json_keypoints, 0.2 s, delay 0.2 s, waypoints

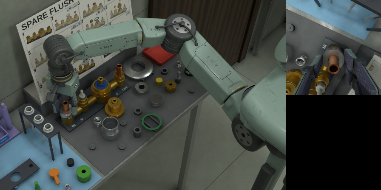R 715 304 78, 0 0 -100, 90 43 0, 44. Camera -95 815 1246, 45 -47 -76, -70 -72 4
{"arm": {"points": [715.1, 303.9, 198.3, 686.3, 289.9, 78.4, 743.5, 317.4, 78.2]}}

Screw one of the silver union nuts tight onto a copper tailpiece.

{"arm": {"points": [715.3, 305.2, 198.5, 683.2, 288.9, 78.4, 748.3, 320.9, 78.5]}}
